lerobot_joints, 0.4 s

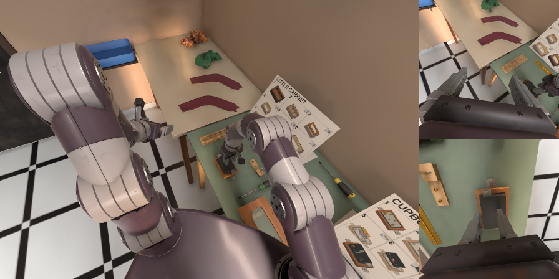R joints -32 65 7 74 1 34 -17, 472 76 73, 0 1 -100, -75 66 1, 36. L joints 44 8 16 139 128 36 14, 396 367 311, 75 7 -66, 5 -100 -5, 94. Torso joints 794. Base. Camera 11 26 861, 56 19 -81, 32 -95 0
{"right_j1.pos": -32.4, "right_j2.pos": 65.1, "right_j3.pos": 6.9, "right_j4.pos": 73.6, "right_j5.pos": 1.0, "right_j6.pos": 34.2, "right_j7.pos": -16.9, "right_grip.pos": 38, "left_j1.pos": 43.7, "left_j2.pos": 7.5, "left_j3.pos": 16.3, "left_j4.pos": 138.5, "left_j5.pos": 128.0, "left_j6.pos": 36.4, "left_j7.pos": 14.3, "left_grip.pos": 100, "t1.pos": 794.4, "forward.pos": 0.0, "left.pos": 0.0, "turn_left.pos": 0.0}

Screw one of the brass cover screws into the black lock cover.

{"right_j1.pos": -24.0, "right_j2.pos": 63.9, "right_j3.pos": 7.4, "right_j4.pos": 73.5, "right_j5.pos": 0.2, "right_j6.pos": 35.1, "right_j7.pos": -65.3, "right_grip.pos": 17, "left_j1.pos": 43.8, "left_j2.pos": 7.5, "left_j3.pos": 16.3, "left_j4.pos": 138.5, "left_j5.pos": 128.0, "left_j6.pos": 36.4, "left_j7.pos": 14.3, "left_grip.pos": 100, "t1.pos": 794.4, "forward.pos": 0.0, "left.pos": 0.0, "turn_left.pos": 0.0}
